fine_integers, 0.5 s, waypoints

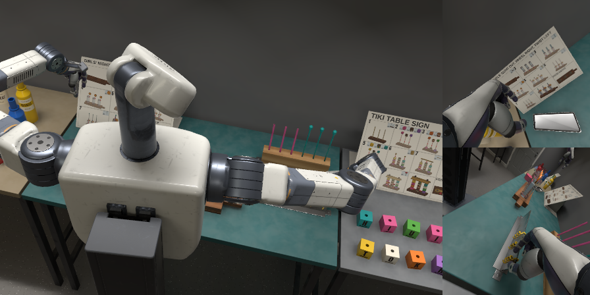R 428 -560 84, 0 1 -100, 13 99 1, 10, tips 15 29 124, 15 65 125, 7 43 74, -10 40 66, -21 39 60. L 622 361 313, 0 0 -100, -99 17 0, 27, tips 15 -18 124, 15 -76 126, 7 -44 74, -10 -40 66, -21 -39 59. Base. Camera -561 -174 1281, 71 1 -71, 8 -99 7
42824,-55964,8384,-2092,-31327,-91,1037,1544,2879,12431,1548,6502,12513,650,4331,7398,-1006,4001,6578,-2110,3891,5953,62209,36125,31334,20277,-23966,36,2723,1514,-1764,12397,1505,-7582,12554,667,-4390,7412,-988,-4026,6615,-2149,-3924,5921,0,0,0

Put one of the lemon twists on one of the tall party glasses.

42842,-55974,7009,-2086,-31342,-49,1043,1359,2809,12430,1534,6544,12518,640,4367,7345,-1013,3992,6580,-2158,3894,5987,62188,36137,31346,20276,-23966,43,2685,1523,-1734,12395,1510,-7640,12555,667,-4382,7339,-993,-4028,6630,-2128,-3925,5924,-4,0,1
